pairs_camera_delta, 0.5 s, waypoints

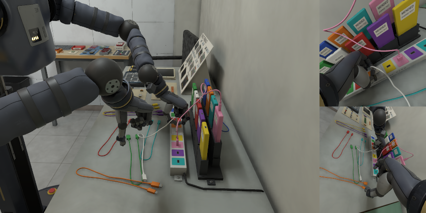R -75 74 649, 0 90 44, 45 -39 80, 44, tips 15 6 120, 15 87 121, 6 43 74, -10 41 66, -21 39 59. L 68 72 925, 3 95 32, -100 1 6, 0, tips 18 -38 106, 19 -53 108, 7 -45 62, -10 -42 56, -22 -41 51. Base. Camera 1265, 1 -90 -44

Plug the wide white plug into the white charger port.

R: position x=+1 y=+1 z=+0 rotation rx=+0.0 ry=+0.0 rz=+0.1 grip=-1 thumb thumb_x=+0 thumb_y=+0 thumb_z=+0 index index_x=+0 index_y=+0 index_z=+0 middle middle_x=+0 middle_y=+0 middle_z=+0 ring ring_x=+0 ring_y=+0 ring_z=-1 little little_x=+1 little_y=+0 little_z=+0 | L: position x=-2 y=+15 z=+7 rotation rx=+0.2 ry=-0.2 rz=+0.4 thumb thumb_x=+4 thumb_y=-25 thumb_z=-18 index index_x=+6 index_y=+23 index_z=-19 middle middle_x=+0 middle_y=+1 middle_z=+1 ring ring_x=+0 ring_y=+1 ring_z=+1 little little_x=+1 little_y=+1 little_z=+1 | base forward=+0 left=+0 turn_left=+0.0
